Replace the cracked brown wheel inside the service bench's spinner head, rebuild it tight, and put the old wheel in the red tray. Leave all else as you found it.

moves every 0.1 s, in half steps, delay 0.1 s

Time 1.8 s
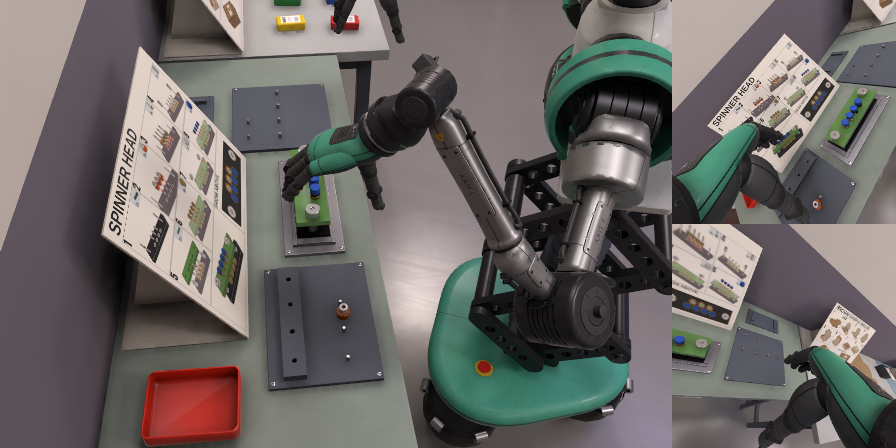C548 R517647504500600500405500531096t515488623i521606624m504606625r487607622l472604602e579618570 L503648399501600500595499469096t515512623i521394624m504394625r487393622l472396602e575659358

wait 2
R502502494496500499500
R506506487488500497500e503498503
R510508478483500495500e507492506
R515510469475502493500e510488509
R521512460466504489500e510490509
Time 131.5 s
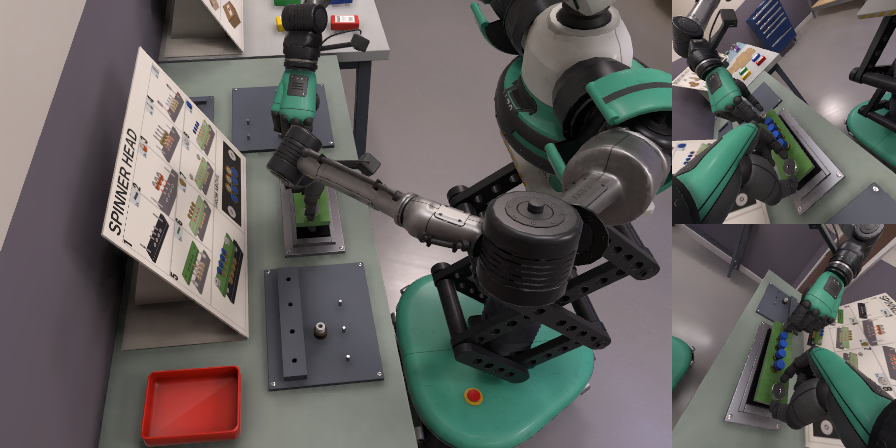C548 R488683465500600501487501401018t515524625i515570626m507544569r490541563l478540557e532621558 L493684426501600499497499400016t515475624i515431626m506457571r490459564l478461558e553618349

R500502500498390499500m499500502e450526424 L502498501503418503500m500499502e531438500
R500502500498390499500m499500502r500500501 L501498502501428502500
R500500500500390500500m500500502 L501500502501434502500e508452517
R500502500502390501500m500500502e463502399 L504502501502436501500e503492503
R499502498504388501500m500500502e470490397 L502500501502430501500e491522494
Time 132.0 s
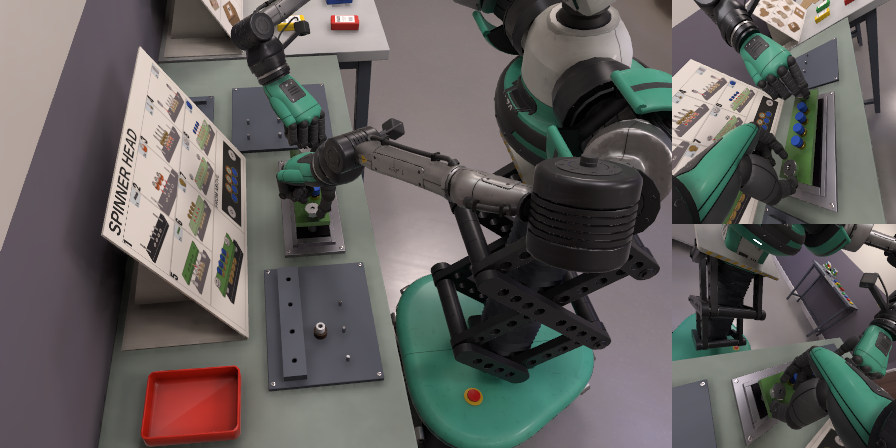C548 R488683466500600499580499440017t515524625i515569625m506544572r490540566l479539560e520628539 L494684426500600500572500430016t515475624i515431626m506456574r490459566l479461559e560604348

R501502498503384503500 L500500500502420501500e478528505
R500504500503380503500 L500502500501406502500e461522523
R499504502503378503500m500500501e495476426 L499502502501392502500
R499504502504376501500 L499502504502382501500
R499500502503390503500e501474465 L499502502500394500500
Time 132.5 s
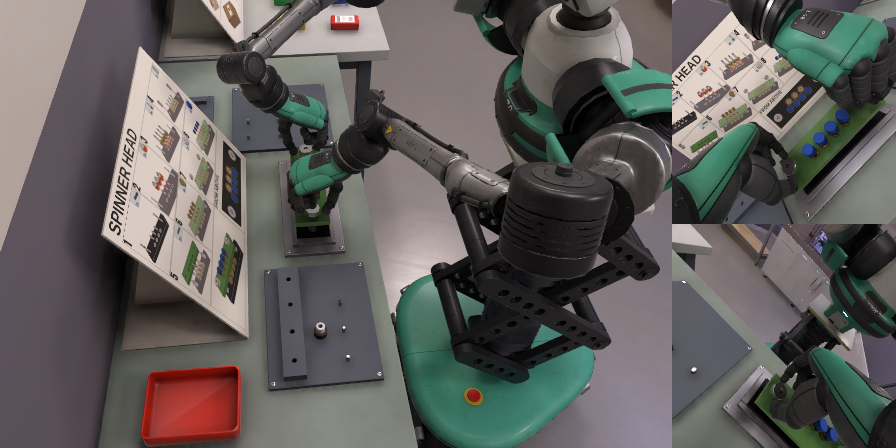C548 R488684465500600498595500530017t515524625i515569625m506544574r490540566l479539560e515625517 L494685426500600501599500490016t515475624i515431626m506456574r490459566l479461559e553608352

R499502502503436503500 L501502502498436499500
R498498501503478503500
R500498500 L502500499498496499500
hold
hold
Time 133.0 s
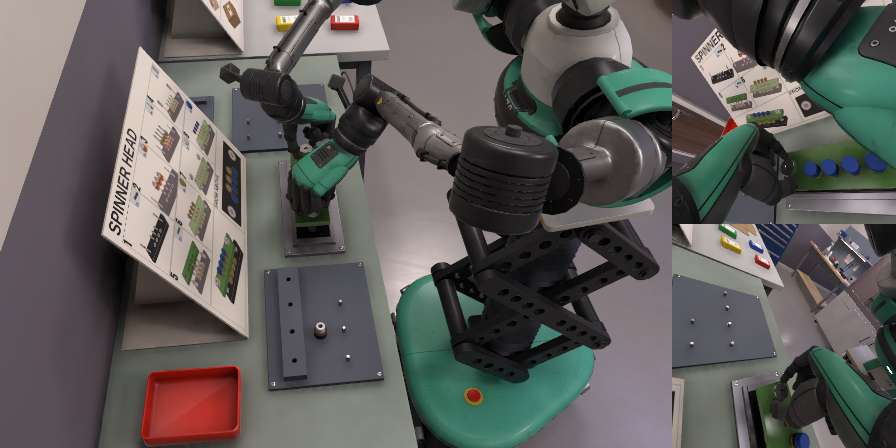C548 R488685465500600500560500580017t515524625i515569625m506544574r490540566l479539560e515622513 L494685426500600500588500548016t515475624i515431626m506456574r490459566l479461559e544607363

hold
R500500500
Rt500502500 Lt500499500i500502500
R500500500500502500500t500505500i500496500 L500498500500502500500t500495500i500506500
R500500500500506500500t500505500 L500498500500506500500
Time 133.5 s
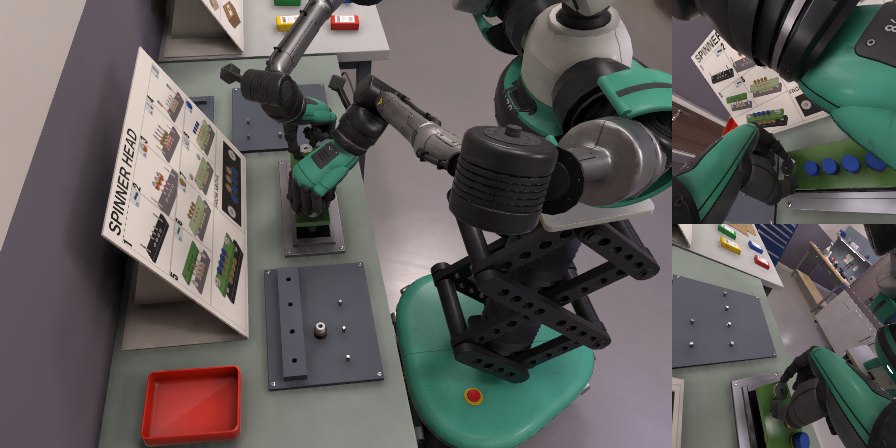C548 R488685465500600500560500580016t515525625i515569625m506544574r490540566l479539560e515622513 L494685426500600500588500548015t515474624i515432626m506456574r490459566l479461559e544607363

R500500500500510500500t500505500i500496500 L500500500500510500500t500496500
R500500500500510500500t500500499i500496500 L502500501500510500500i500505499
R500500500500512500500t501506499i501495499 L502500501500510500500t501490497i502513496m500500498r500500499l500499499
R500500500500512500500t501514496i502487496m500500497r500500498l500500498 L502500501500512500500t501482494i503520493m500500497r500500497l500500497
R500498500500514500500t502521493i503480493r500500497 L502500501500516500500t501480493i504523492m500500497l501500497
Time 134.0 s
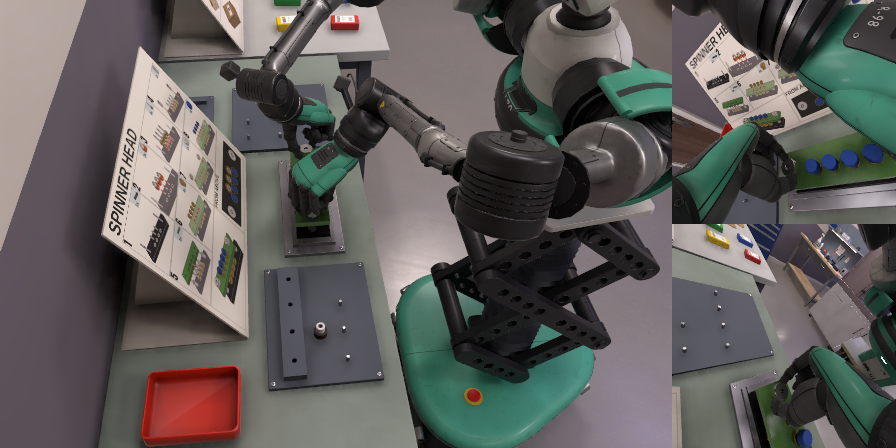C548 R488685465500600500567500575011t515529624i515566626m506544574r490540566l479539560e515622513 L494685426500600500591500542011t515471624i515435626m506456574r490459566l479461559e545607361

R500498500500518500500m500500497r500500497l501500497 L500498500500520500500t501480493m500500497r500500497l501499497
R502498501500548500500t503521493i503480493m500500497r500500497e499506512 L499498502500548500500i504523492m500500497r500500497l501499497e528498466
R502498501500588500500m500500497r500500497l501501497 L500500500498584499500m500500497
R501500502500612500500m500500497r500500497e503510551 L502500501498602499500m500500497r500500497l500500498
R499500502498618499500 L502500501498602499500
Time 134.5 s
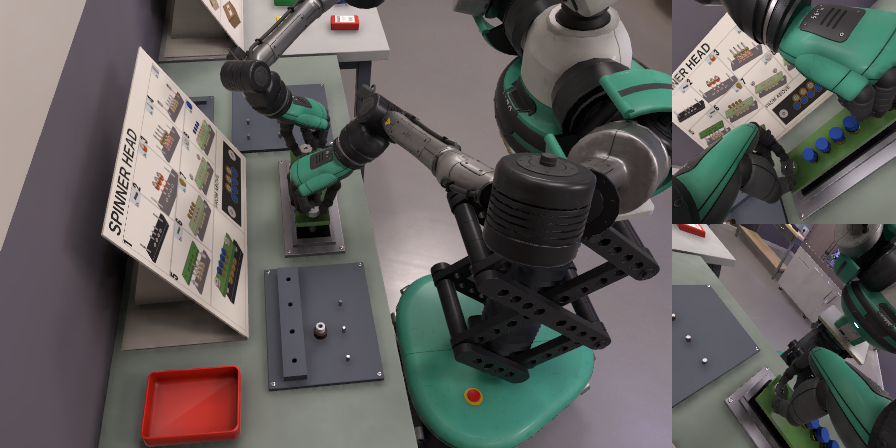C548 R488685465500600501594500535009t515530624i516564625m506544569r490540561l479539555e515625515 L494686426500600499600500495009t514471624i515436626m507456568r490459560l479460554e552608353

R499500502498618499500m500500497r500501497l500500498e514502587 L502500499501590498500t503479493m500500497r500499497l500500498
R499500502498618499500 L501500498501580498500
R500500500500620500500e534492606 L500500500500574500500m500500497l500499499
R500500500499620502500m500500497r499501498l500501498 L500500500500572500500r499499499l500499499
R500500500498618501500 L501500498501576498500
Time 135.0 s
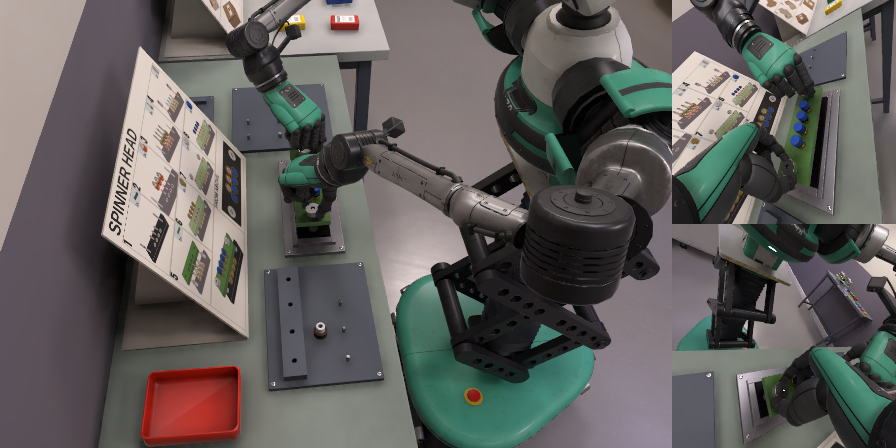C548 R488685465500600501575501434009t515531624i516565625m507544566r491541558l479540553e519625537 L494685426500600499569500427009t515471624i515437626m507456564r491459557l479460552e560612345

R500500500498616501500e553476589 L499500498501580498500m500499499r499499499l500499499
R500500500498608501500m500501499r500502499l500501499 L499500498501590498500
R500500500499600502500e545452549 L501500498498600499500
R500500500499590502500 L501502498498606499500
R500500500499580502500 L501502498499610498500e433520565
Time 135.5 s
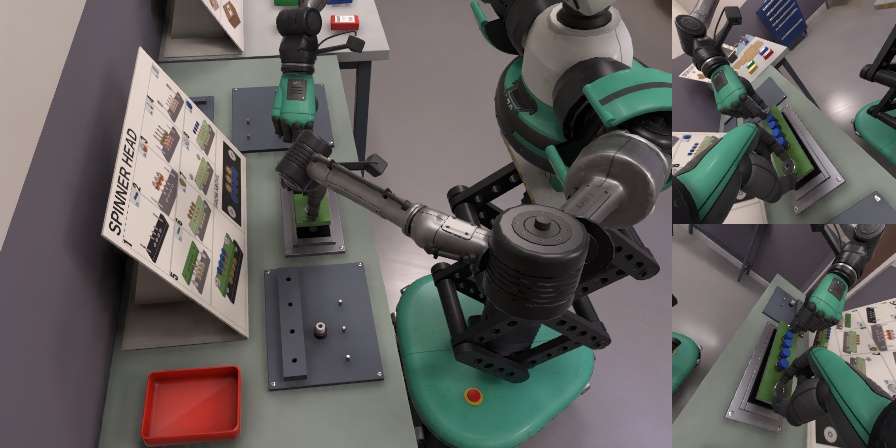C548 R488685465500600501495501400009t515531624i516564625m507545563r490543556l478541551e531618557 L494685426500600500505500400010t516470624i515436626m507455563r490458556l478458551e553623348

R502500499498572499500 L501502498499612498500
R502500499498566499500e509462490 L500500500498612499500
R502500499500568500500e501496498 L500500500498612499500e444506586
R500498500502574501500 L500500500496614499500
R500498500500584500500 L500500500496618501500e460492587
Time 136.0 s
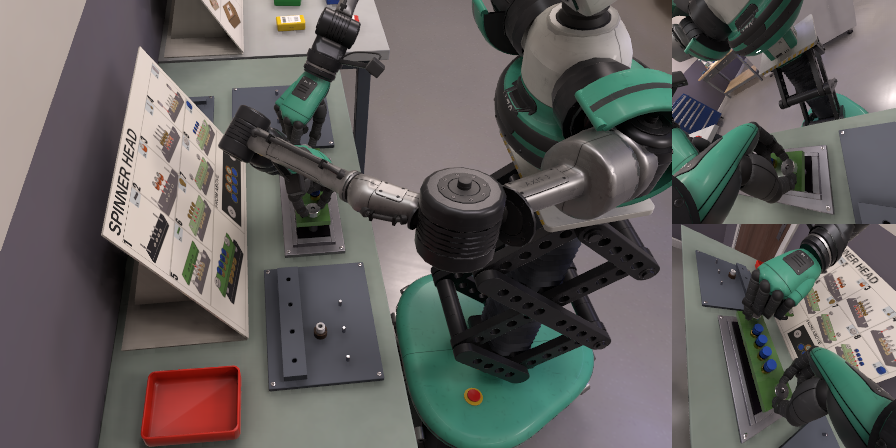C548 R488685465500600500435500424009t514531624i515565625m507545563r490543556l478542551e535607557 L494685426500600501419500442010t515470624i515436626m507455563r490458556l478458551e537627366

R500500500500596500500 L500500500498620501500
R500500500500608500500 L500500500498620501500e480468567
R500498500502616501500 L500500500496618501500e491460549
R500498500502598501500 L500500500496596501500
R501498498502554501500 L501500498498552501500
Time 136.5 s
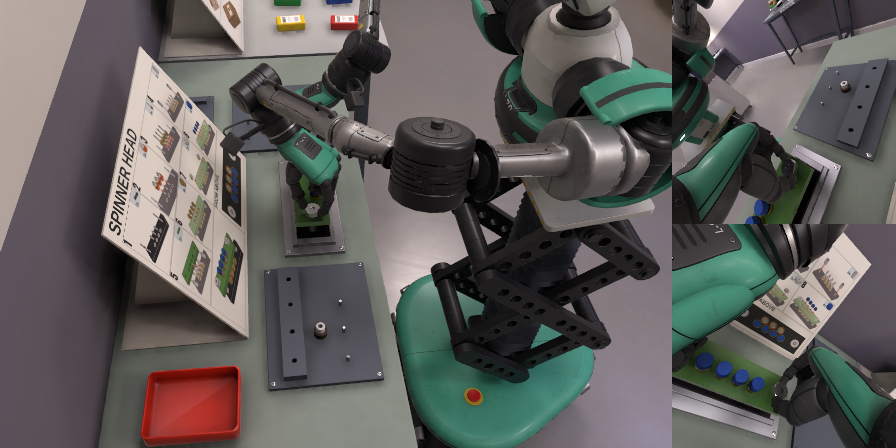C548 R488685465500600500401500512009t516531624i516564625m507545563r490543556l478542551e527605543 L493685426500600501415500552010t516471624i515437626m507455563r490458556l478458551e530622384

R500498500
hold
L500500500498500499500
hold
L500500500500500500500
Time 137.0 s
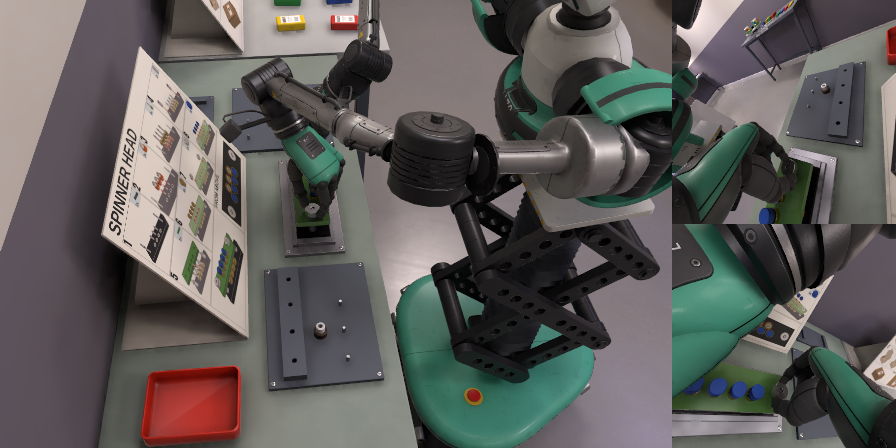C548 R488685465500600500404500526009t515530624i516564625m507545563r490543556l478542551e524604537 L493685426500600500423501563010t516471624i515437626m507455563r490458556l478458551e530621386

hold
hold
R500498500500494500500t501512497i501489497 L500500500500494500500t500488497i502512496
R500498500500482500500t500501500i500499500 L500498500500482500500t500499500i500501500
R499498502500442500500t500499500i500501500e523502554 L500498500502442501500t500501500i500499500e503504488
R501496502498404499500t500499500i501501500 L500496500501402502500t501501500i500499500
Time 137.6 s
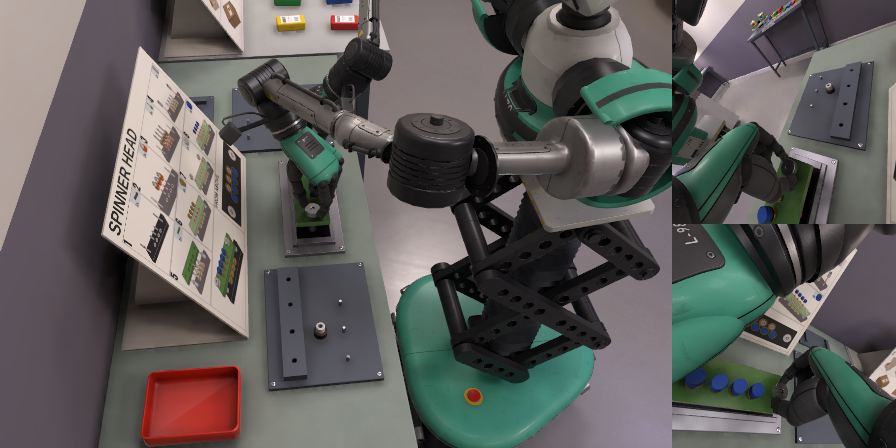C548 R488685465500600500401500516011t516529625i515565625m507545563r490543556l478542551e525605538 L493685426500600500416500555012t514472624i515436626m507455563r490458556l478458551e530621386

R502494501498390499500t499499500i500502500e547516589 L500496500502384501500t501502500i500498500e512512456
R502496501500394500500t499499500i500502500 L500496500502382501500t501502500i500498500
R500496500500406500500 L501494498502380501500t501503500i500497500e528500425
R501494498498416499500e519528538 L501496498504378501500t500501500m500500501
R501494498496422499500 L501496498504378501500m500501505r500501502l500501504
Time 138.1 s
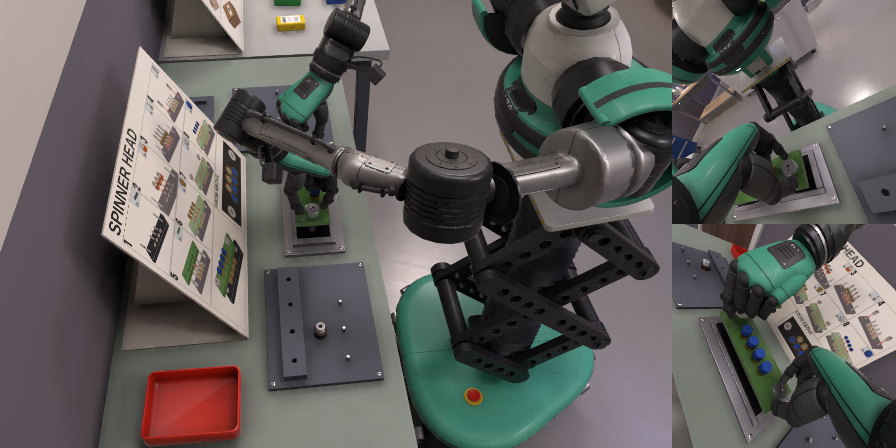C548 R488684465501600502426501432015t515527625i515568625m507545563r490543556l478542551e534608556 L493684426500600499411499455017t516475624i515432626m507455563r490458556l478458551e534623373

R498496499496424501500t500498500m500499505r500499502l500499501 L501496498504378501500m500500506r500502506l500501503e568490402
R498496501498422501500m500498507r500498506l500498505e491556510 L500496500504378501500m499500506r500500505l501502506
R499498502498418499500m500498508r500499505l500499504 L502496501504378501500m499499504r500500503l500501503
R499500502499410498500m500500506r500499503l500500504 L502498501503386503500m500500502r500500502l500500503e570466440
R498500499498400499500r500498503l501499504 L502498501503396503500m500500502r500500502l500500502
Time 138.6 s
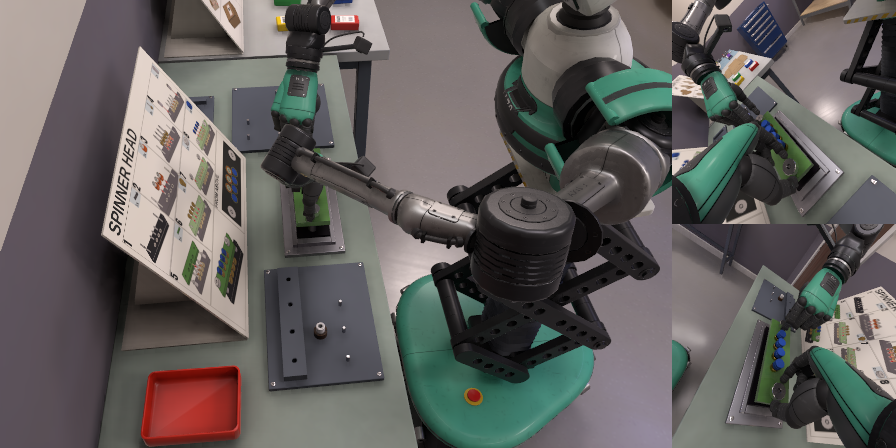C548 R488684465500600501489501401016t515525625i515569625m507543570r490541561l478540555e533620560 L493684426501600499499499400017t515475624i515430626m506455570r490459562l478460557e550619351

R500500500500394500500m500500502r500498504l501499504 L502498501503408503500m500500502r500500502
R500500500500390500500m500500502r500499503e450522423 L501498502503420503500r500500502e531434502
R501500498500392500500 L501498502503430503500m500500502l501500501
R501500498500394500500r500501501 L502500501502436501500r500500501
R500502500502396501500r500501501e464498403 L504502501500436500500m500501501r500501501e500468516
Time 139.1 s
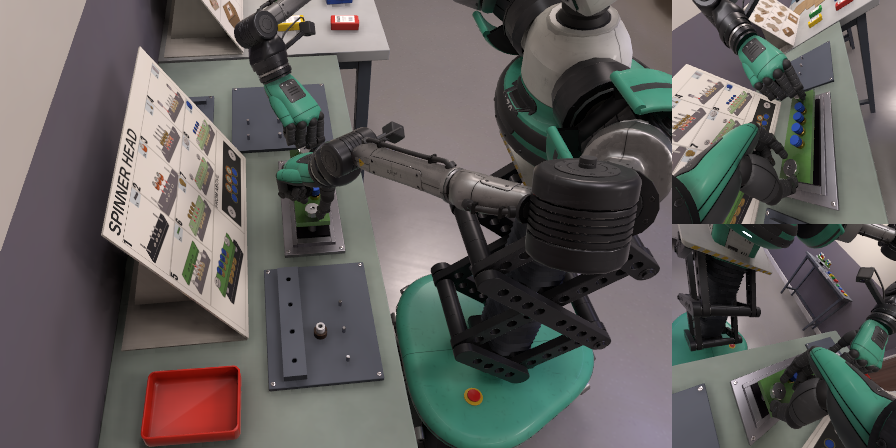C548 R488684465500600499575500434016t515525625i515569625m507543574r490539565l479539559e522628544 L493684426500600500568500427017t515475624i515430626m506456573r490459565l478460559e560605348

R500502500502392501500e472486402 L501502502500432500500m500501501e492514498
R501500498504388501500 L500500500501424502500r500501501e482546489
R501504498504384501500 L500502500501410502500
R499504498503380503500e494472422 L498502499502394501500
R500502500501378502500e500460440 L499502504502384501500
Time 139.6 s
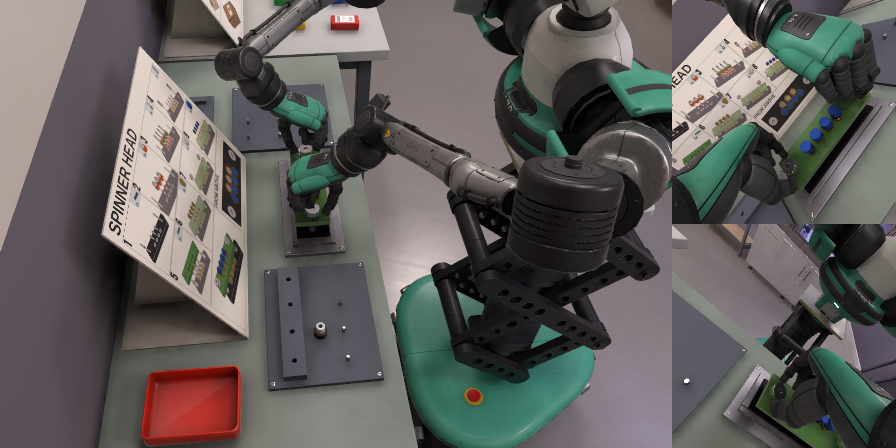C548 R488685465501600499596500528016t515525625i515569625m507543574r490540566l479539559e515627521 L494685426501600500599499488016t515475624i515430626m506457574r490460566l479460559e557606350

R499500504503388503500 L501502502501390502500
R499502502504430501500 L501502502499430502500
hold
R500500500501496502500
R500498500
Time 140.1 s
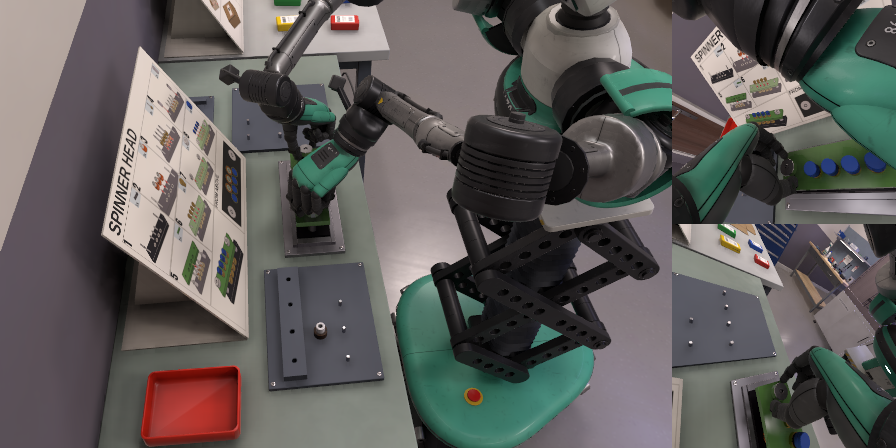C548 R488685465501600500561500580016t515525625i515569625m507543574r490540566l479539559e515622512 L494686426499600501588500548016t515475624i515430626m506457574r490460566l479460559e545604364

L502498501
hold
hold
hold
R500500500500506500500t500504500i500497500 L500500500500506500500t500497500i500506499
R500500500500512500500t500506500i500495500 L502500501498510499500t500495500i500507499
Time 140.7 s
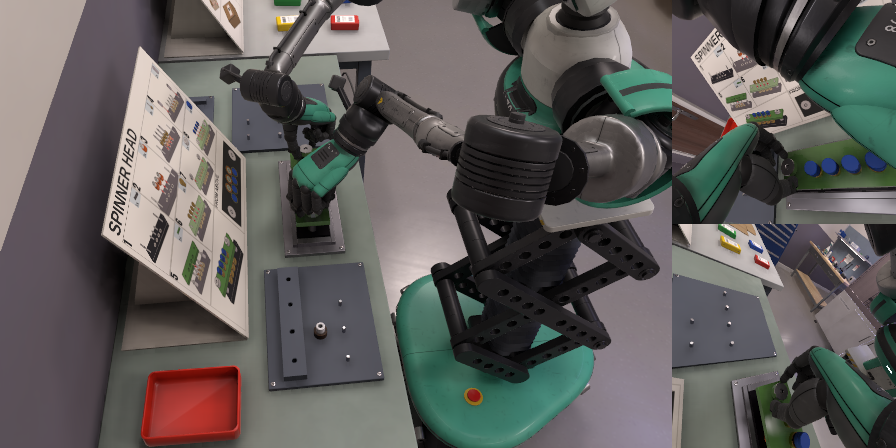C548 R488685465500600500560500580016t515525625i515569625m507543574r490540566l479539559e515622513 L494686426500600500588500548016t515475624i515430626m506457574r490460566l479460559e545604364

R500500500500514500500e501498498 L502500501498514499500i500506500
R500500500500514500500t500501500i500499500 L500498500500514500500t500495500i500501500
R502498501500516500500t501508498i501492498m500500499 L502498501500516500500t500493498i501508498m500500499r500500499
R502500501500524500500t502516495i502484495m500500497r500500497l500500498 L502500501500524500500t501486496i503515495m500500497r500500497l500500498
R499500502500560500500t503522492i503479492l501500497 L500500500501558498500t500490497i502514496
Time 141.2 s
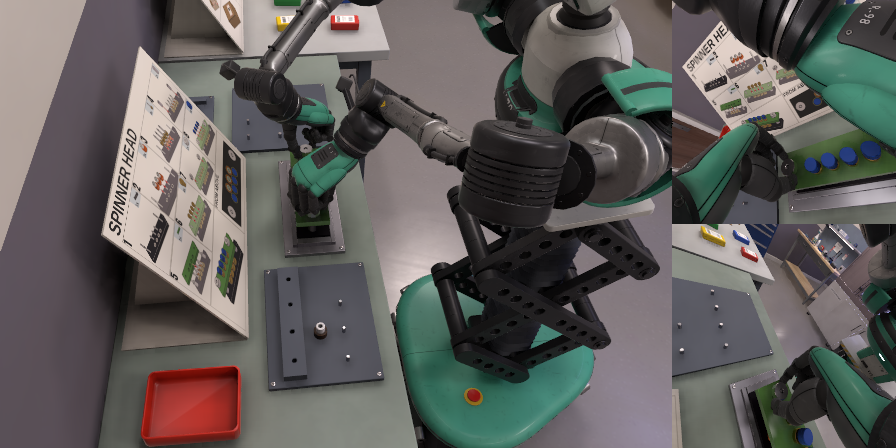C548 R488685465500600500570500572011t515529625i516566626m507543574r490540566l479539559e515622513 L494686426500600500593500537011t516471625i515434626m506457574r490460566l479460559e546604362

R499500502500596500500i503480493m500500497r500500497e499512533 L501500498499594498500t499493498i501511497m500500497r500500497l501500497e555516432
R500500500500616500500t503522493i503479493m500500497r500500497l501501497 L501498498498606499500t499491497m500500497r500500497
R500500500500620500500m500500497r500500497e508506572 L501500498500600500500t499489496i502512496m500500497l501499498
R499500502498620499500m500500497r500500497l500500498 L500500500500588500500t500487496i503515495m500500497r500500497l500500498e533530461
R499500502498620499500t502521493m500500497r500500497l500500498 L501500498500578500500t500485496i503517495m500500497l500500498
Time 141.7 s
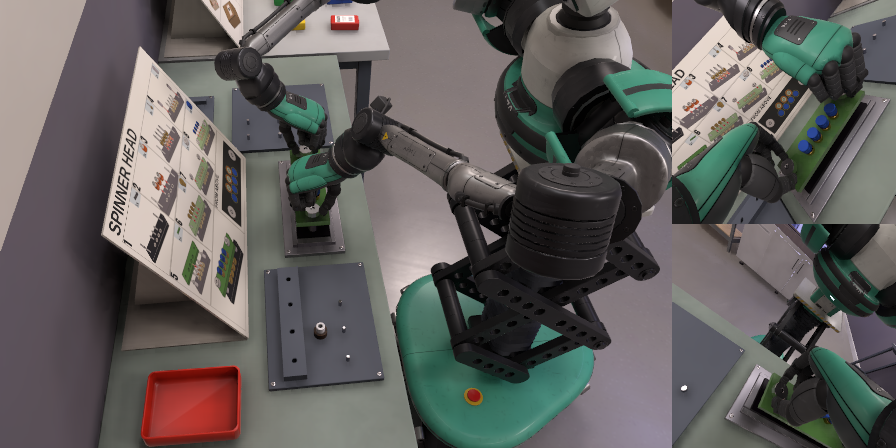C548 R488685465500600501600500498009t515530624i515565625m507543569r490540561l479540555e516625523 L494686426501600499594499465009t516470624i515435625m507456569r490460561l479460555e557608348

R500500500498620499500e534494606 L501498498500574500500t500482495i503518494m500500497r500499497l500500498
R502500501498620499500m500500497r500501498l500501498 L500498500502574501500t500481494i503520493m500500497l500499498
R500500500498618501500e550480598 L498500499501578498500m500500497r500499498l500499498e487558494
R500500500499616502500 L499500498501582498500m500499498r500499498
R500500500499608502500m500501498r499501499l500501499e549460563 L499500498501592498500l500499499
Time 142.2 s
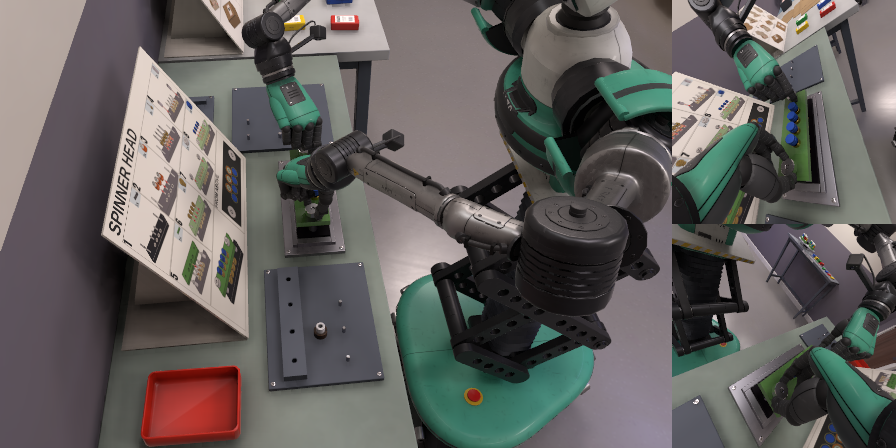C548 R488685465501600501555501416009t515531624i515565625m507543565r491541558l479540552e525622548 L494686426500600499556500417009t516470624i516436625m507456565r490459558l478459553e559618344

R500500500498598501500 L500500500500602500500
R500500500498588501500 L500500500498608499500m500499499r500498499
R501500498500578500500r500502499e523452508 L500500500499612498500e432518569
R502500499500572500500e513462497 L500500500499614498500
R502500499500568500500e506482500 L500500500498614499500
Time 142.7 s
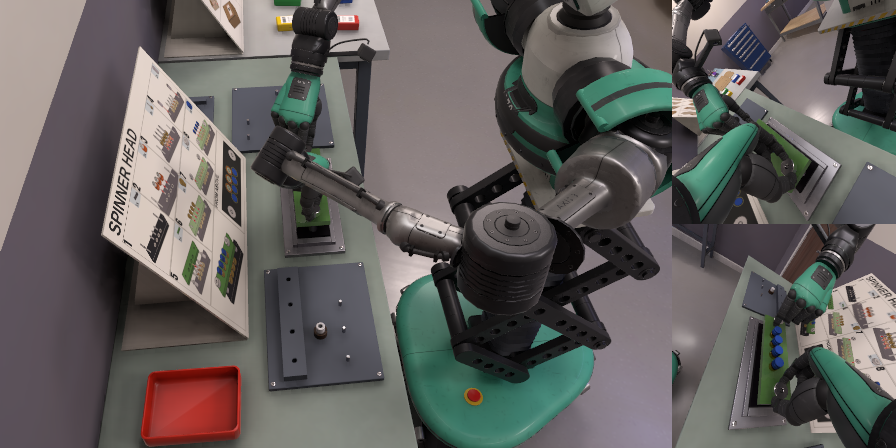C548 R488685465500600501463501407009t516531624i515565625m507544563r490542556l478542551e534611558 L494686426500600500461500408009t516470624i515436625m507455563r490457556l478458551e546627354

R502500499500572500500e496504499 L500500500498616499500e444494593
R501500498500578500500 L500500500496618499500
R500500500499590502500 L500500500496620501500e463490585
R500500500500602500500 L502500501498620501500e475478572
R500500500502612501500 L500498500496620501500e483466562
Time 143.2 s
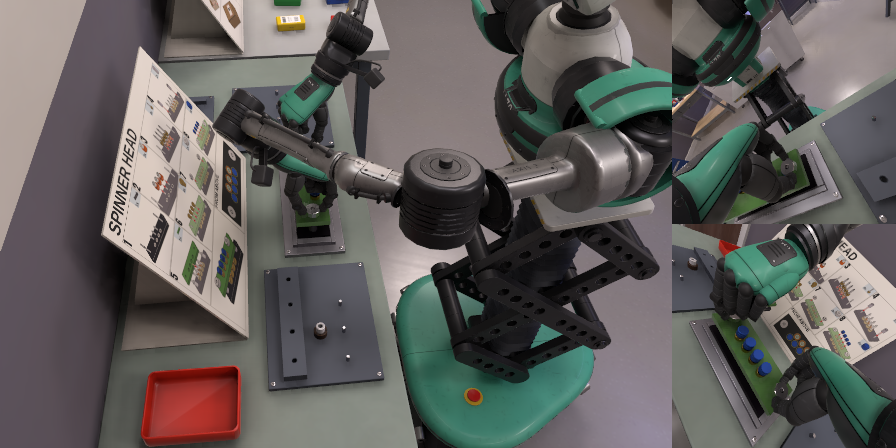C548 R488685465501600499412500452009t515531624i515565625m507544563r490543556l478542551e533609555 L493686426500600501401500488010t516470624i516436625m507455562r490457556l478458551e532627377

R500498500502616501500 L500498500496618501500e493464544
R502498501502582501500 L500500500496582501500
R502498501502536501500 L500498500498536501500
hold
Rt501521493
